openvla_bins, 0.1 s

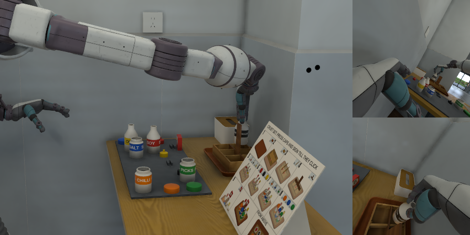R 262 0 2043, -2 95 30, 15 -29 95, 14, tips 21 41 153, 33 74 154, 9 77 154. L -490 9 2050, 84 48 -26, -50 47 -73, 119, tips 21 14 152, 30 -130 154, 6 -130 154. Base. Camera 672, 2 -97 -25

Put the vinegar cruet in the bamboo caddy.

130 133 121 128 128 128 1 128 128 128 128 128 128 128 128 128 128 128 128 128 128 128 255 128 128 128 128 128 128 128 128 128 128 128 128
